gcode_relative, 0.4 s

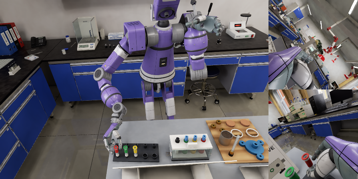R 508 -412 904, 79 21 -58, 26 -97 0, 15, tips 15 25 124, 15 68 125, 6 43 74, -10 40 66. L 456 4 1468, 68 -73 7, -73 -68 -4, 96, tips 15 12 123, 21 -106 124, 4 -106 125, -13 -107 122. Base. Camera 1079 -380 1670, -81 13 -58, 20 98 -7

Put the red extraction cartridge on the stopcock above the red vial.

T1 G91 G1 X3.3 Y1.3 Z-7.1 A0.0 B0.0 C0.0 S4.2
T1 M100 (thumb) 0.0 6.2 0.0
T1 M100 (index) 1.2 -6.8 0.2
